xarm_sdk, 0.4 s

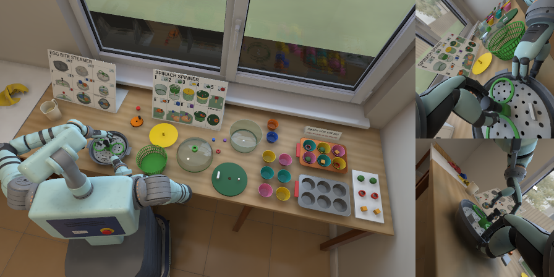R 356 32 39, 37 19 -91, 81 41 42, 3, tips 12 32 104, 14 47 104, 4 49 105. L 445 80 99, -1 1 -100, -40 92 1, 38, tips 13 -14 104, 18 -65 105, 4 -65 105. Base. Camera -298 -378 1354, 51 -6 -86, -6 -100 3
right.set_servo_cartesian([355.7, 32.4, 38.6, 155.2, -0.2, 117.3])
right.set_gripper_position(32)
right.move_thumb(11.8, 32.3, 103.5)
right.move_index(14.1, 47.1, 104.3)
right.move_middle(3.9, 48.8, 104.9)
left.set_servo_cartesian([444.7, 79.9, 99.4, 179.3, -0.2, -156.7])
left.set_gripper_position(404)
left.move_thumb(12.9, -13.6, 104.1)
left.move_index(18.3, -64.6, 105.0)
left.move_middle(3.5, -64.5, 105.0)
base.move(0.0, 0.0, 0.0)

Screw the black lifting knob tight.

right.set_servo_cartesian([355.6, 32.1, 38.7, 155.3, -0.2, 117.2])
right.set_gripper_position(0)
right.move_thumb(17.3, 54.5, 92.9)
right.move_index(16.9, 34.1, 98.4)
right.move_middle(4.0, 44.3, 102.4)
left.set_servo_cartesian([445.6, 78.8, 99.6, 179.6, 0.2, -103.7])
left.set_gripper_position(389)
left.move_thumb(12.9, -15.2, 104.1)
left.move_index(18.3, -64.2, 105.0)
left.move_middle(3.6, -64.1, 105.0)
base.move(0.0, -0.1, 0.0)
